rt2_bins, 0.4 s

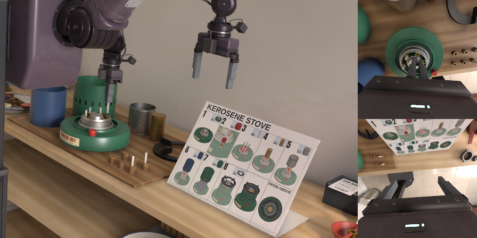R 390 -364 399, 0 0 -100, 0 -100 0, 110. L 502 196 177, 0 0 -100, -25 -97 0, 7. Base. Camera -718 -1236 703, 72 63 -29, 68 -72 12

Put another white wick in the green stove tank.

0 128 128 128 128 128 128 0 129 128 100 128 128 128 239 128 128 128
